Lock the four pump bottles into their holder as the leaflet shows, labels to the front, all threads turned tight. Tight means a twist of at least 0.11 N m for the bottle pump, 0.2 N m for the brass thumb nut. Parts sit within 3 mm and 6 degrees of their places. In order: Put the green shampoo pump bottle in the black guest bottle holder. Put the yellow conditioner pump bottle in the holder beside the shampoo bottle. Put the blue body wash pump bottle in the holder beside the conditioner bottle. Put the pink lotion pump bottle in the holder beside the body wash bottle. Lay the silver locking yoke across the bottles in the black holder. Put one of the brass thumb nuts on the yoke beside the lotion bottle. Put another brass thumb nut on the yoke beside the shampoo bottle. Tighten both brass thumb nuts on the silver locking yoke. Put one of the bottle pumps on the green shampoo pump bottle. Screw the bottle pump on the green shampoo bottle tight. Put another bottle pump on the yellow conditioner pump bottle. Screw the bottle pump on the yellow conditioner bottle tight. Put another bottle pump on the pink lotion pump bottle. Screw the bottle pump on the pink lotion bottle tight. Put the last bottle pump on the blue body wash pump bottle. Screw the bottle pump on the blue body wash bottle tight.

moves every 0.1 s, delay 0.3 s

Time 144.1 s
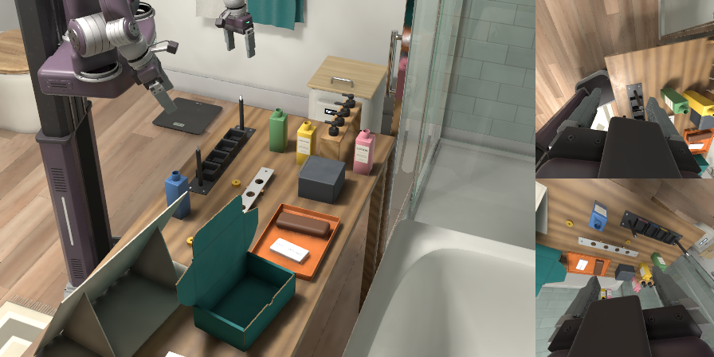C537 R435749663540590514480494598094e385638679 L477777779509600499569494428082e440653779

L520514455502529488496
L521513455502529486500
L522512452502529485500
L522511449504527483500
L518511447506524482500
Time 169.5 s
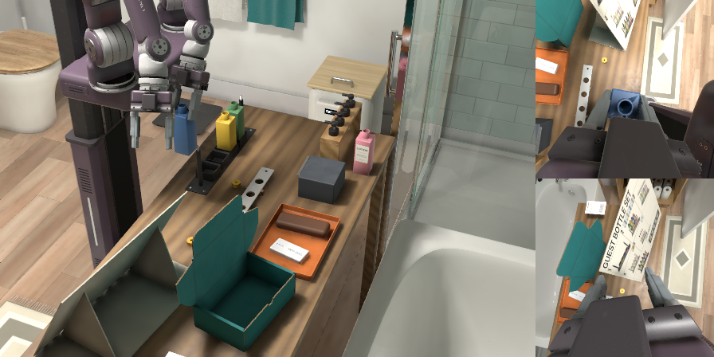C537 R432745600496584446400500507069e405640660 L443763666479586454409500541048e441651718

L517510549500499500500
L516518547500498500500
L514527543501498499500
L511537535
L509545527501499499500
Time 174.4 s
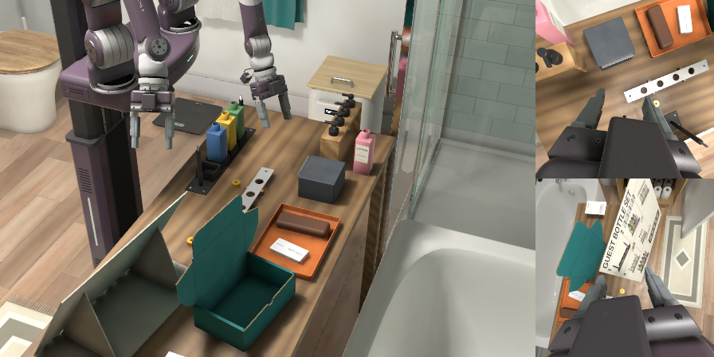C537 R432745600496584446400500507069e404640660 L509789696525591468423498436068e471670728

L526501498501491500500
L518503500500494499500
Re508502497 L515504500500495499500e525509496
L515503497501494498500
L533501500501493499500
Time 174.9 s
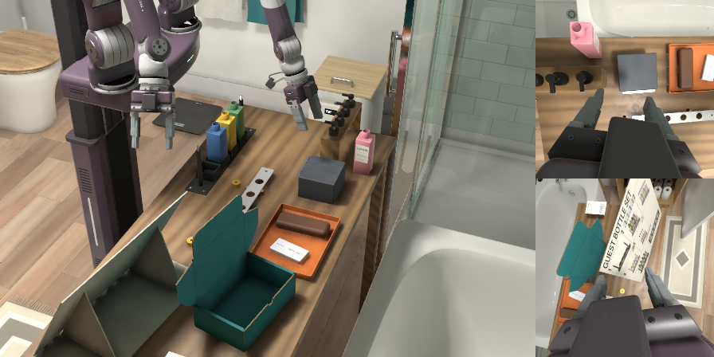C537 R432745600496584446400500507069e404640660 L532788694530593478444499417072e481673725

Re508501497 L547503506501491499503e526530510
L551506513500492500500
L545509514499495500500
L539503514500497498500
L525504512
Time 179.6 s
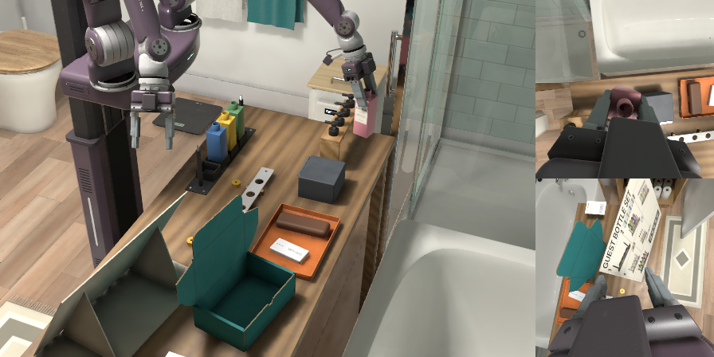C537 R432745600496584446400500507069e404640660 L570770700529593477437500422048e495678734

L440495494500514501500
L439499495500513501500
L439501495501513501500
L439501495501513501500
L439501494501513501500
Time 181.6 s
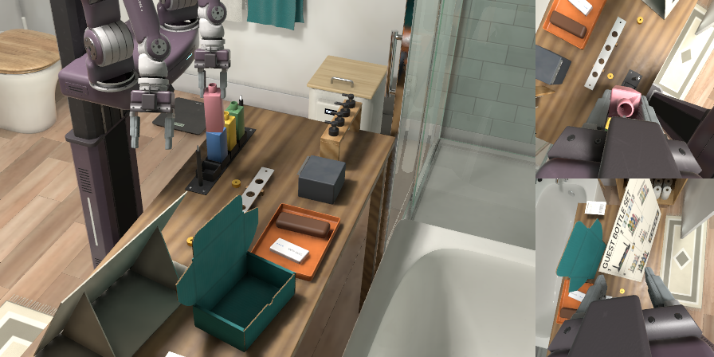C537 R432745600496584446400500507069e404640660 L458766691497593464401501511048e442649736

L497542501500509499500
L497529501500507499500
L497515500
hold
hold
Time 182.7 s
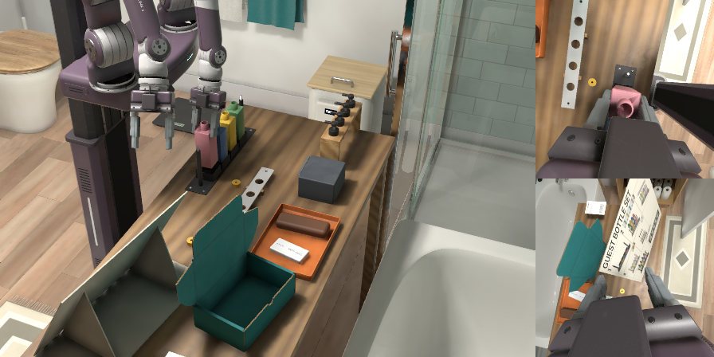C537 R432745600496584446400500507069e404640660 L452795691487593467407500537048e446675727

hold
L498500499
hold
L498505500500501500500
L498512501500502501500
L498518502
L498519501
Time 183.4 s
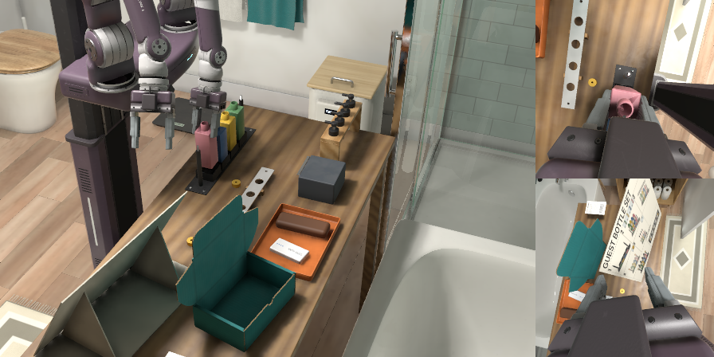C537 R432745600496584446400500507069e404640660 L453796691487593466407500537048e446675727

L499518500
L498517501
L498513500
hold
hold
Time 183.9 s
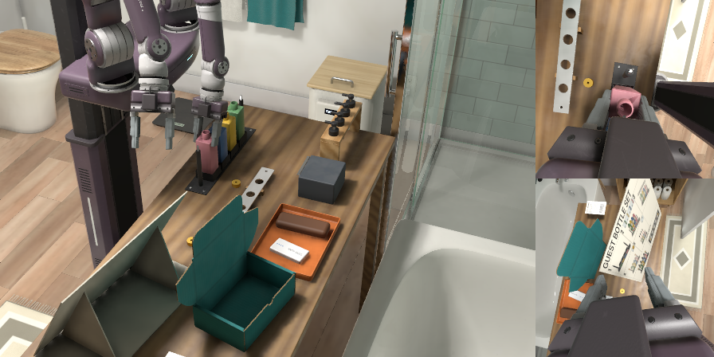C537 R432745600496584446400500507069e404640660 L453805692485593467408499539048e448683726

hold
L498502500501500499510
L498502500501500499509
hold
hold
hold
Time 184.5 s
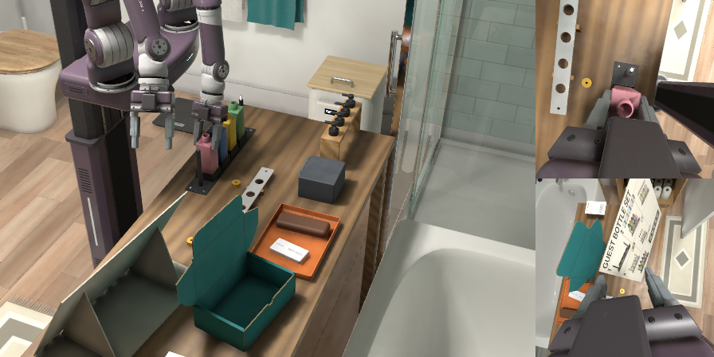C537 R432745600496584446400500507069e404640660 L453807692485593466408499539049e448686726

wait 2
L498490499502500499500
L499480500504499497500
L501474499509498494500
L502476498512497492503
L505484494513498492500
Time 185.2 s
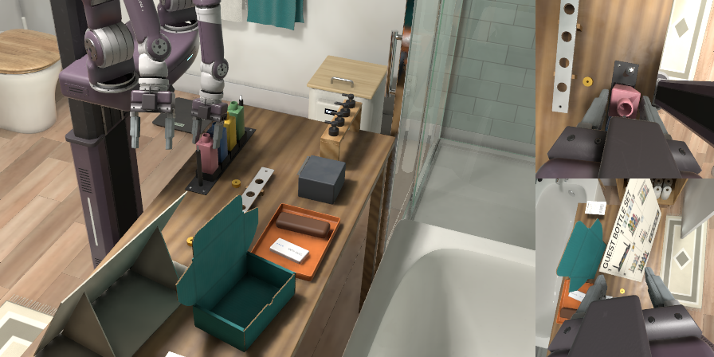C537 R432745600496584446400500507069e404640660 L453804692487594468408500538057e448684726

L508492490512499494500
L510498488512499496500
L506501492508499497500
L501502497
hold
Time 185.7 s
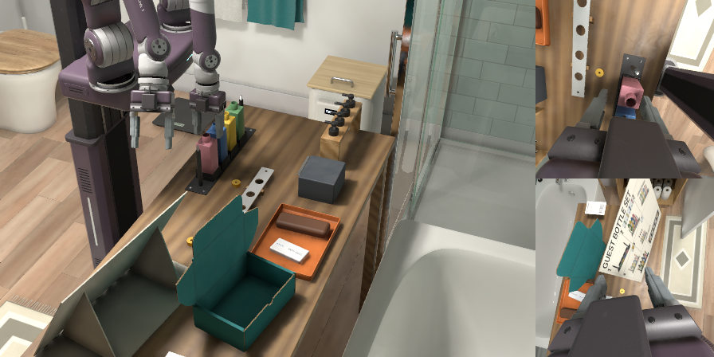C537 R432745600496584445400500507069e404640660 L456795690498599487407503536060e447670713

L498500500
Le510504507
L498501497
L498501497499500500500
L498500497e511502506
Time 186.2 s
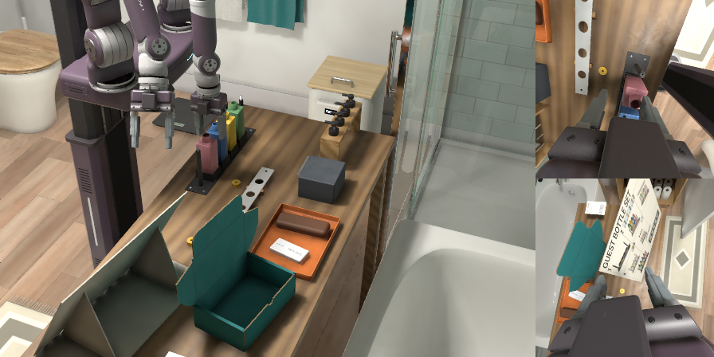C537 R432744600496584445400500507069e404640660 L458795689500600492406503535060e449669705

Le512501504
L498499498500500501500e513501501
L503502492504500502500
L512506484511500503500e517515496
L521511474514500503503e528519479
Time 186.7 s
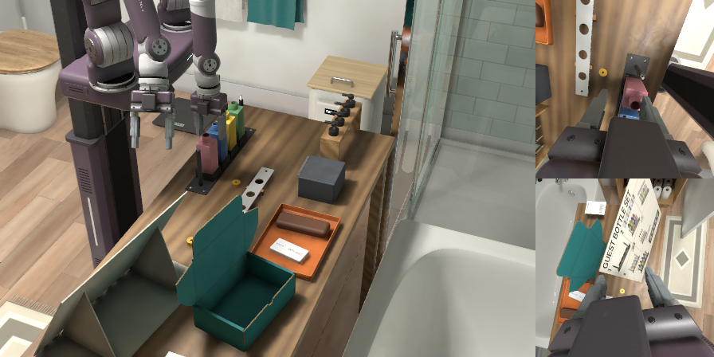C537 R432745600496584446400500507069e404640660 L458794688500600491406503535060e449669706

L529512464513499503500
L540513460510499498500
L547519460501498492500
L533523465489498491505
L520523470483499491500
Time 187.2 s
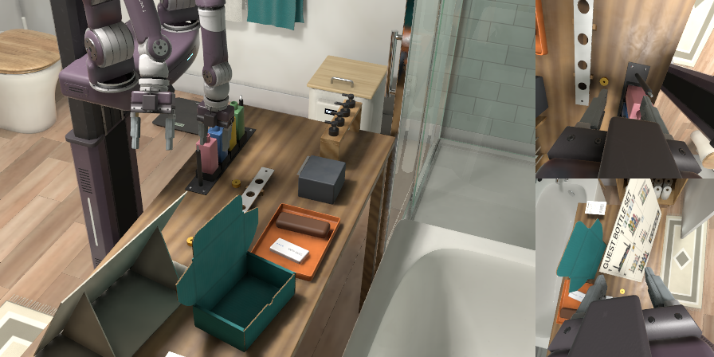C537 R432745600496584446400500507069e405640659 L463798678492600501407492536060e454672697

L515522472482499493500
L514523474483499494500
L514522479485500497500
Re508500496 L508516485486503506500e499553558
L502510490486505512500
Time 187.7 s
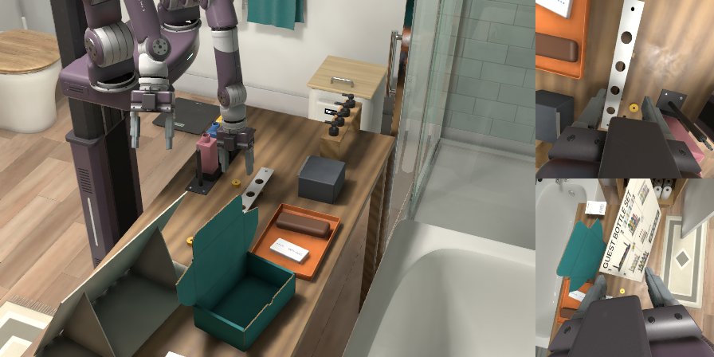C537 R432744600496584446400500507069e404639660 L478810662505598482406510532065e461686693

L498510496487506515500
L497507497489506514500
L499506494493504510500
L499506495496502506500
hold
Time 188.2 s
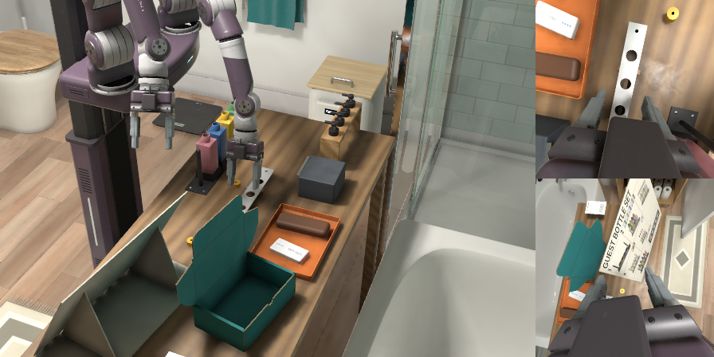C537 R432744600496584446400500507069e404640660 L482816656491592462407505535065e461705709

hold
hold
hold
hold
L501509503500500500496
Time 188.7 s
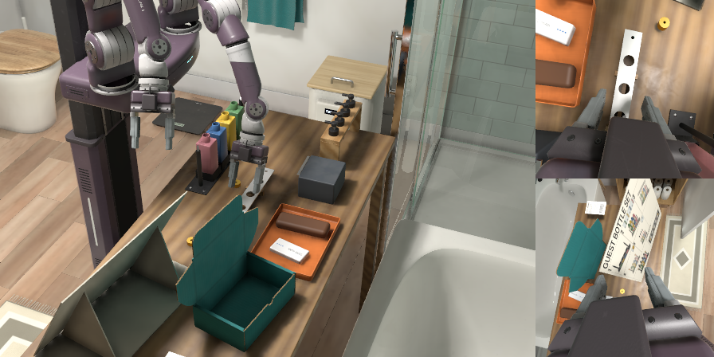C537 R432745600496584446400500507069e404640660 L482817654483589458407500538065e463711712

L502518507500500500493
L501525506
L499527501
L497524497
L496517495
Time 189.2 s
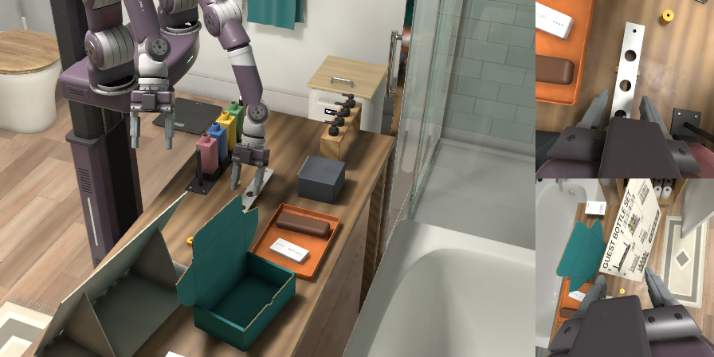C537 R432745600496584446400500507069e404640660 L483822656483589458407500538058e464714713

L497509496
hold
hold
L498500500500499500469
hold
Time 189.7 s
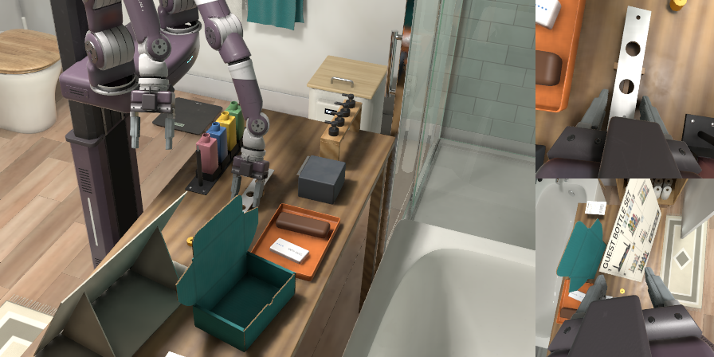C537 R432745600496584446400500507069e404640660 L482831655483589458407500538058e465723711

L498500499500500500500
hold
hold
hold
hold
hold
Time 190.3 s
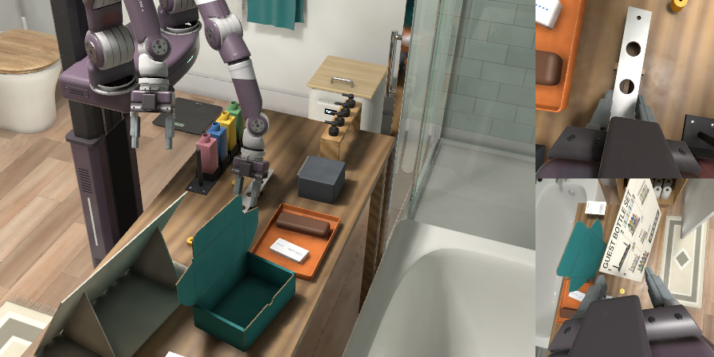C537 R432745600496584446400500507069e404640660 L482831655483589458407500537041e464723711

L499499501
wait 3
L498489501501500499500
L498479503502499498500
L499476509506497494500
L499479516510496490500
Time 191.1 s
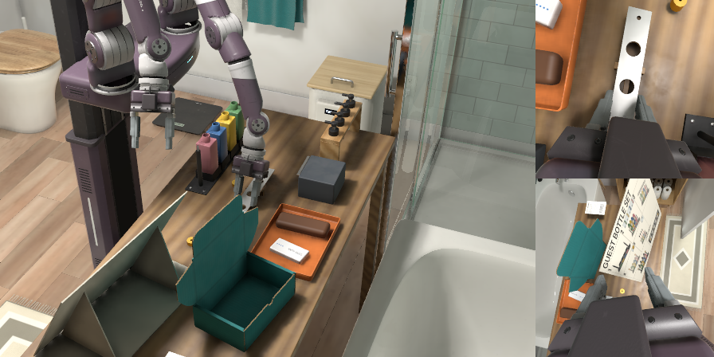C537 R432745600496584446400500507069e404640660 L482831655483589458407500537041e465723711

L499483521513496488500
L499487523514496488500
L498487526514497491500
L496484528514498495500
L494480536513499499500
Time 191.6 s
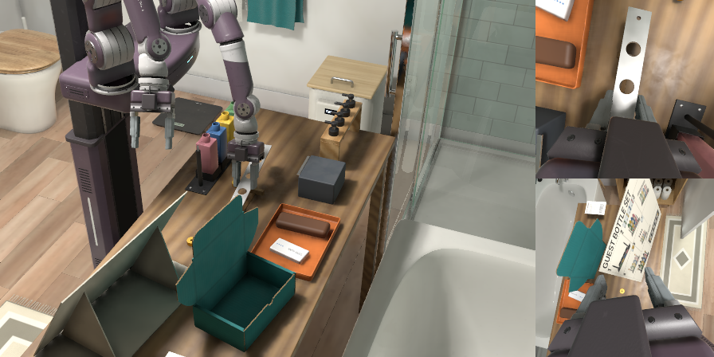C537 R432745600496584446400500507069e404640660 L483820663498596471406508533041e461707710

Re508502498 L493477544511500501500e515469507
L493473547
L493472545501500499500
L494473543498500496500
L495475541496500494500
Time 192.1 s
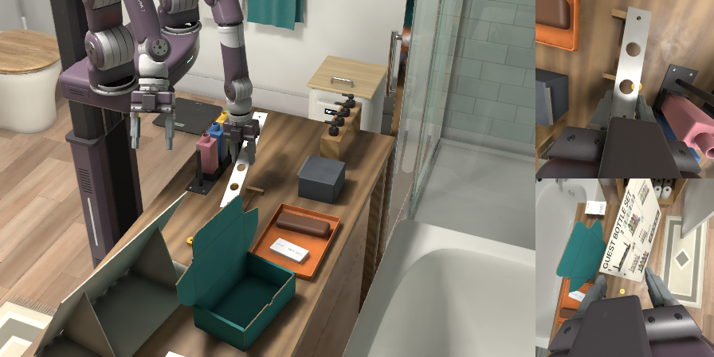C537 R432745600496584446400500507069e404640660 L481810682504599490406506533041e463688704

L495479536495500495500
L495486527494501500500
L494490519494502505500e485510550
L494492512492502509500e501507531
L494494505490503511500e513506520
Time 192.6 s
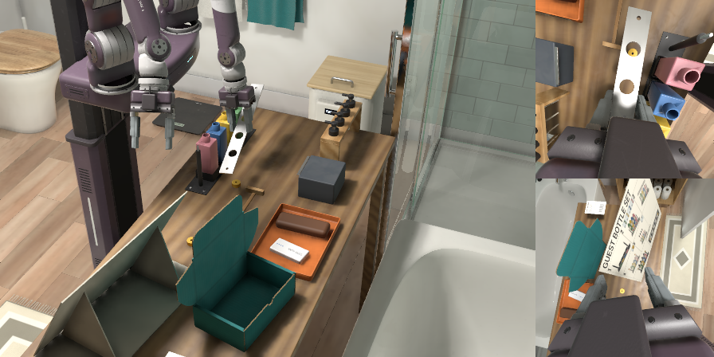C537 R432745600496584446400500507069e404640660 L479797702510598483407515532041e455675727

L495495502488504512500e518507515
L495494503488504511500e521507512
L495494505491503509500e521506509
L495496504494502506500e520506506
L496498501497501504500
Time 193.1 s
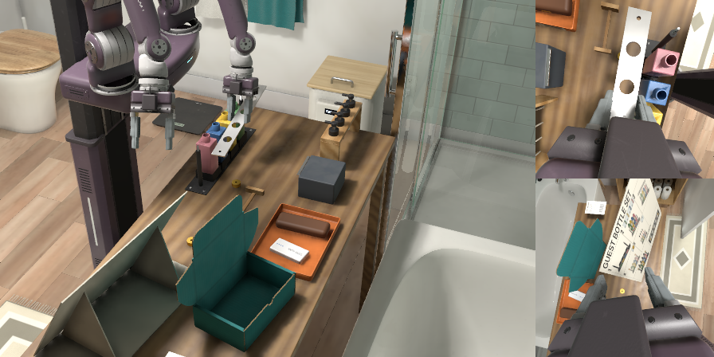C537 R432745600496584446400500507069e404640660 L477794707491593465407504536041e451678744

hold
L498500499500500500500
L497500499
hold
L496500500
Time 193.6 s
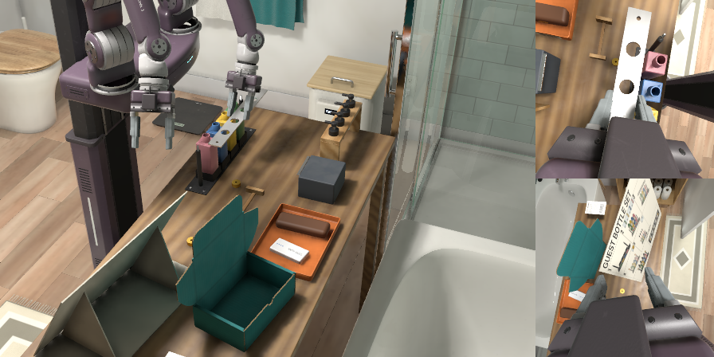C537 R432745600496584446400500507069e404640660 L476792708482589458407499538041e455678746

L490502502
L481503506e505501502
L471504509e502499502
L466506511e502499502
Re509501497 L470508509e506503500
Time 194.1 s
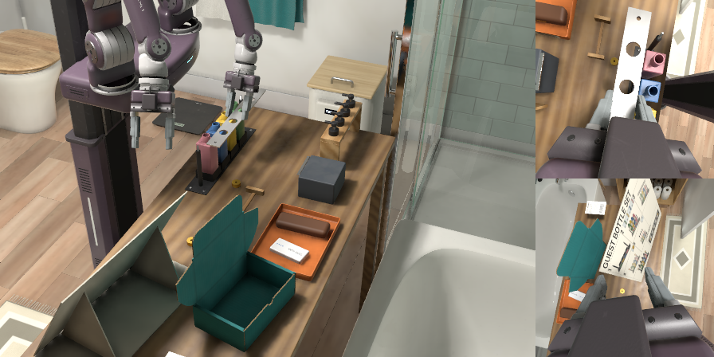C537 R432745600496584446400500507069e404640660 L474793709483589458407500538041e454678747

L480508505500500500500e510504499
R498502498 L491504501
hold
hold
L495501500501500500500
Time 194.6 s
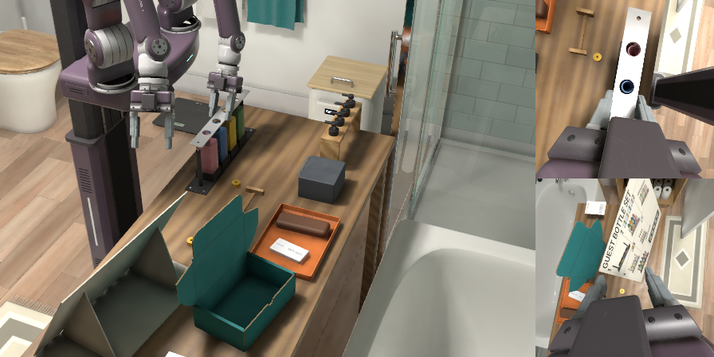C537 R432745600496584446400500507069e405640659 L462796714483589458407500537041e451677747

hold
hold
hold
hold
L497501498
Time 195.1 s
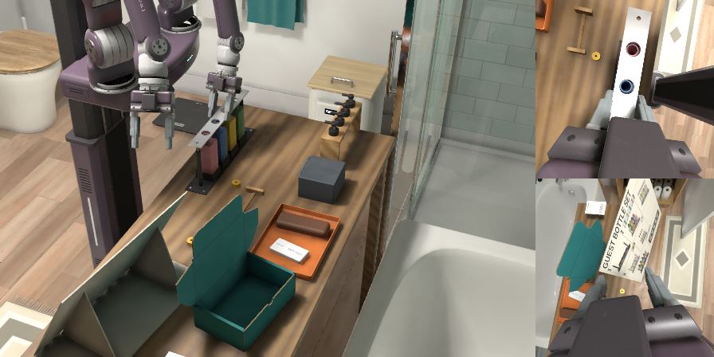C537 R432745600496584446400500507069e405640660 L461796714483589458407500538041e451678747

hold
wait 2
L495502500
L494503500
L494504500
L495505500
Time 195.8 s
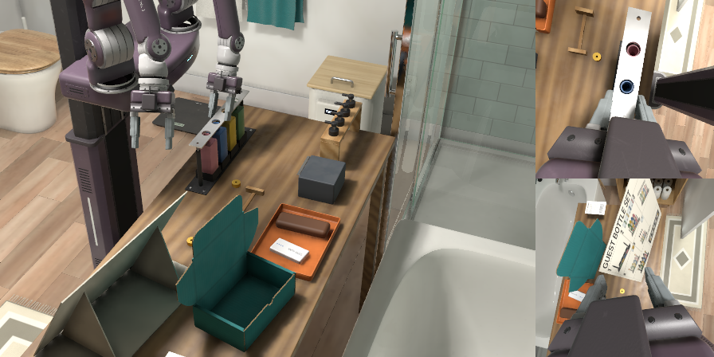C537 R432745600496584446400500507069e405640660 L462796714483589458407500537041e451678747

L495507500
L495507500
L495507500
L495507501
L494507501
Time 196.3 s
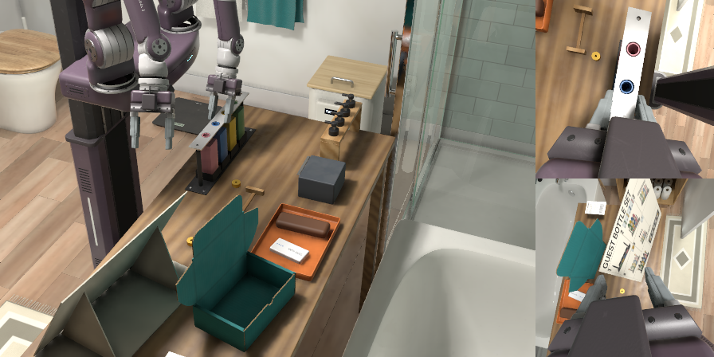C537 R432745600496584446400500507069e405640660 L461798714483589458407500537041e453679746

L494507501
L494507500
L494507500
L494506500
hold
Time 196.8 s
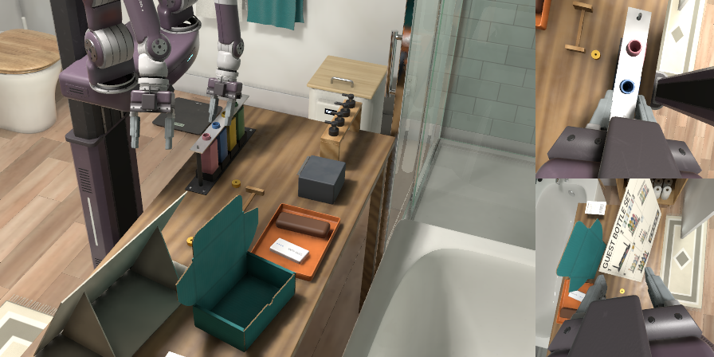C537 R432745600496584446400500507069e405640660 L462801714484589458407500537041e455681745

hold
L497500499500500500500
hold
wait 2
L497501499500500500513
L496501500
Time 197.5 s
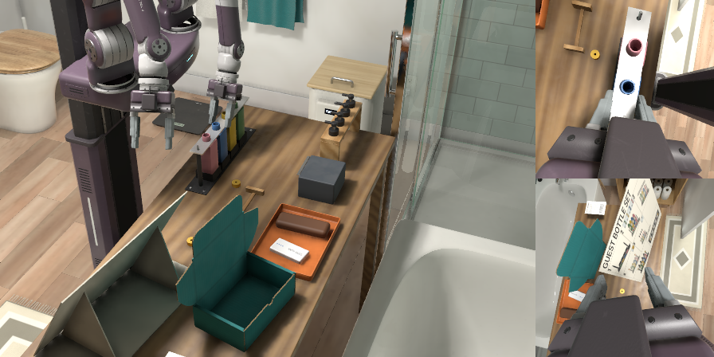C537 R432745600496584446400500507069e405640659 L462802714483589458407500537041e456682744

L494502500
L493502501
hold
L493502501501500501500
L493503501
hold
